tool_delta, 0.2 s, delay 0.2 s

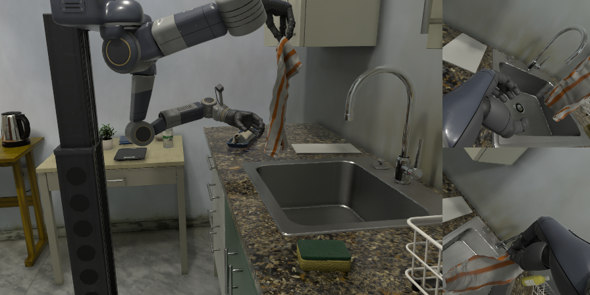R 184 -13 1146, 25 96 -11, 92 -19 35, 0, tips 12 43 124, 21 48 125, 2 53 127, -13 47 122, -28 49 109. L 110 296 1292, 25 31 -92, -96 0 -27, 44, tips 15 -17 124, 21 -76 125, 4 -76 125, -13 -76 121, -28 -78 109. Base. Camera 1334, 0 27 96, 100 1 0

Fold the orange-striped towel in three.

R498492495496504466500t507533481i498482491m503486492r500500500l500500500 L500500500500500500501t500500500i500500500m500500500r500500500l500501500 B500500500
